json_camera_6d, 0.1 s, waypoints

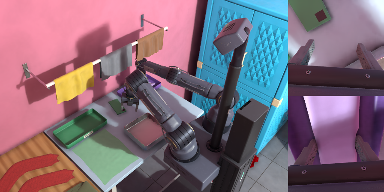R -33 -58 2116, -7 73 68, -70 -52 48, 72. L -96 83 1880, -11 69 72, 99 10 6, 82. Base. Camera 1351, 2 -76 -65
{"right": {"position": [-0.033, -0.058, 2.116], "rotation": [-0.708, 0.445, -0.548, -0.702, -0.522, 0.483], "gripper": 0.072}, "left": {"position": [-0.096, 0.083, 1.880], "rotation": [0.034, -0.720, 0.693, 0.993, 0.103, 0.058], "gripper": 0.082}, "base": [0.000, 0.000, 0.000]}

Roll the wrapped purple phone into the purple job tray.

{"right": {"position": [-0.033, -0.057, 2.117], "rotation": [-0.709, 0.446, -0.547, -0.702, -0.522, 0.484], "gripper": 0.066}, "left": {"position": [-0.096, 0.083, 1.879], "rotation": [0.040, -0.719, 0.694, 0.993, 0.106, 0.052], "gripper": 0.082}, "base": [0.001, 0.000, 0.000]}
